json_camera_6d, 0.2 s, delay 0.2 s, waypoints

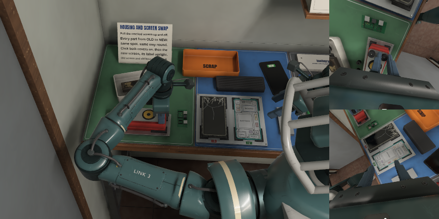R 327 -9 1134, -55 35 76, 36 -72 59, 57. L -10 24 1196, 0 63 78, 0 78 -63, 16. Base. Camera 1010, 0 -63 -77
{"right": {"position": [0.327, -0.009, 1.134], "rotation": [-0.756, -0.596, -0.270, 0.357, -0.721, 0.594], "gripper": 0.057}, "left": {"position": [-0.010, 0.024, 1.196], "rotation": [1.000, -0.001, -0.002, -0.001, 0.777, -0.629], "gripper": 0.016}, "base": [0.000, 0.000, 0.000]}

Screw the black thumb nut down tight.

{"right": {"position": [0.328, -0.009, 1.134], "rotation": [-0.755, -0.597, -0.270, 0.357, -0.720, 0.595], "gripper": 0.057}, "left": {"position": [-0.010, 0.023, 1.195], "rotation": [0.613, 0.614, -0.498, -0.790, 0.478, -0.383], "gripper": 0.007}, "base": [0.000, 0.000, 0.000]}
